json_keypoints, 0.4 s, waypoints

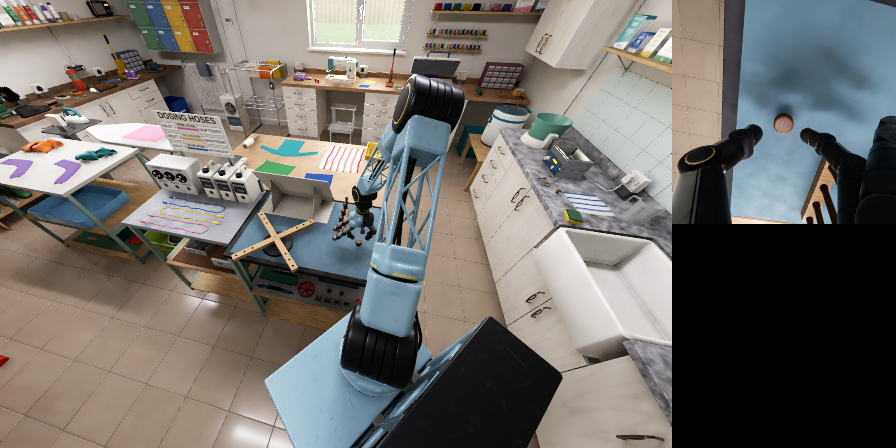R 507 -378 82, 0 0 -100, 67 74 0, 51, tips 0 -41 176, 30 122 160, 0 32 178, -30 123 158. Base. Camera 3 154 948, 54 -41 -73, -61 -79 0
{"arm": {"points": [507.0, -378.8, 202.1, 482.9, -404.5, 82.1, 530.1, -352.1, 82.2], "thumb": [0.0, -41.4, 176.0], "index": [30.3, 122.0, 159.5], "middle": [0.0, 32.4, 177.9], "ring": [-30.3, 123.3, 157.9]}, "base": [0.0, 0.0, 0.000]}

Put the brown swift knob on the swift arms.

{"arm": {"points": [506.6, -378.2, 200.5, 483.6, -404.6, 80.7, 529.4, -353.7, 80.3], "thumb": [0.0, -37.1, 175.7], "index": [30.3, 124.6, 156.8], "middle": [0.0, 34.7, 177.9], "ring": [-30.3, 124.8, 156.9]}}
